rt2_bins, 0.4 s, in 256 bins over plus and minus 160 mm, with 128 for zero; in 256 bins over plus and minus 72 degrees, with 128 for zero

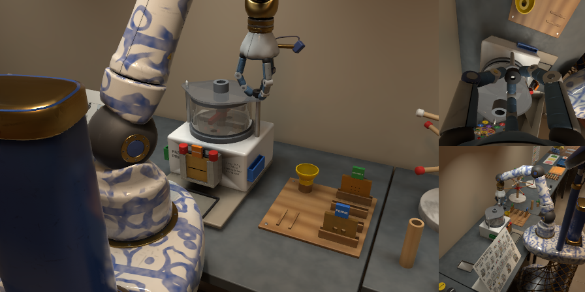R 478 -160 259, 0 1 -100, -89 45 1, 24, tips 0 -19 145, 19 11 145, -16 8 146. Base. Camera -509 -299 654, 85 21 -48, 23 -97 -2

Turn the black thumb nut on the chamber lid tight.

0 128 128 128 128 128 128 207 128 126 129 130 129 128 126 128 128 128 128 128
